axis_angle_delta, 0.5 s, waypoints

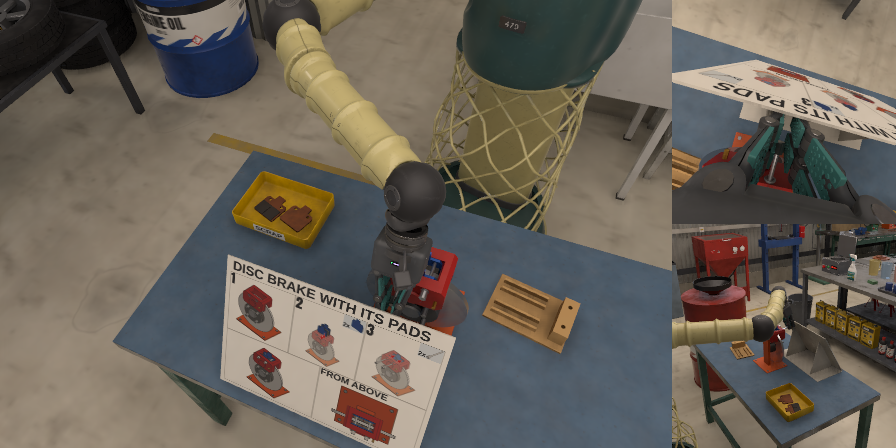R 905 105 240, 34 6 -94, 19 -98 0, 11. Base. Camera 1232 271 976, -46 -38 -80, -57 82 -6

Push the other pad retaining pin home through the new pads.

position: -2.1 -0.4 0.0; gripper: 0.0
base: 0.0 0.0 0.0
